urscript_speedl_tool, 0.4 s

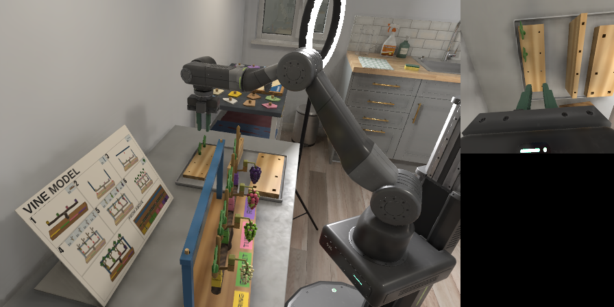R -79 512 1052, 0 100 0, 98 0 -20, 22. Base. Camera 692, 2 51 86, 100 -4 0

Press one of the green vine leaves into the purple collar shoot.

speedl(in_tool([0.137, -0.073, 0.147, -0.02, -0.01, 0.03]), a=5)
rq_move(205)
set_base([0.000, 0.000, 0.000])
